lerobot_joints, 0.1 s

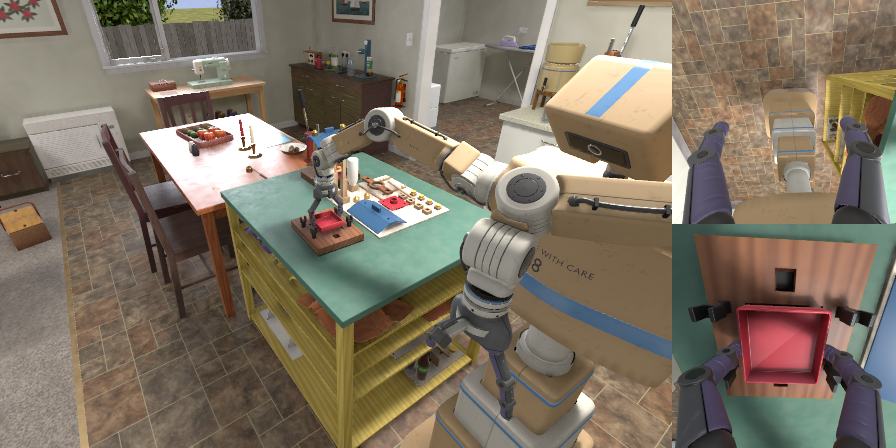R joints -33 116 -41 62 -16 49 -81, 192 -758 67, 0 0 -100, -100 3 0, 89, tips 0 -54 146, 0 51 147. L joints 135 -11 -120 68 -70 53 -102, 408 41 264, 0 0 -100, 0 -100 0, 126, tips 0 75 146, 0 -74 147. Torso joints 484. Base. Camera 764 242 768, -44 -72 -53, -85 53 -2
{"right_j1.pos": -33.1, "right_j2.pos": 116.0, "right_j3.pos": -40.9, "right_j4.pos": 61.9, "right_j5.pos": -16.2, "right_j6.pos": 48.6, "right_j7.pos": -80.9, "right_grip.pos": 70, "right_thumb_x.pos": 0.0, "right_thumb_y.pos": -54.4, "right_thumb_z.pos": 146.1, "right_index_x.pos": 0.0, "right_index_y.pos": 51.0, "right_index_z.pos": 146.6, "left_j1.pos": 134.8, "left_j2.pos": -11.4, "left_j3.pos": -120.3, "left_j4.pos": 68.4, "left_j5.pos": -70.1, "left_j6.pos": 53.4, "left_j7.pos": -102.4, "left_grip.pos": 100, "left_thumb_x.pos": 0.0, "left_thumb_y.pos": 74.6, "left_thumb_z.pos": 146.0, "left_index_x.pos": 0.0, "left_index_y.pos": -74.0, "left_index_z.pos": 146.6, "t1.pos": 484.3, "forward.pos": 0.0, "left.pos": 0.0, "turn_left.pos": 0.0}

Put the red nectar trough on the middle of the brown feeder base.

{"right_j1.pos": -35.7, "right_j2.pos": 116.2, "right_j3.pos": -39.2, "right_j4.pos": 61.2, "right_j5.pos": -16.3, "right_j6.pos": 48.8, "right_j7.pos": -80.4, "right_grip.pos": 59, "right_thumb_x.pos": 0.0, "right_thumb_y.pos": -44.1, "right_thumb_z.pos": 146.3, "right_index_x.pos": 0.0, "right_index_y.pos": 35.7, "right_index_z.pos": 146.2, "left_j1.pos": 134.8, "left_j2.pos": -11.4, "left_j3.pos": -120.3, "left_j4.pos": 68.3, "left_j5.pos": -70.1, "left_j6.pos": 53.4, "left_j7.pos": -102.5, "left_grip.pos": 100, "left_thumb_x.pos": 0.0, "left_thumb_y.pos": 74.6, "left_thumb_z.pos": 146.0, "left_index_x.pos": 0.0, "left_index_y.pos": -74.0, "left_index_z.pos": 146.6, "t1.pos": 484.3, "forward.pos": 0.0, "left.pos": 0.0, "turn_left.pos": 0.0}
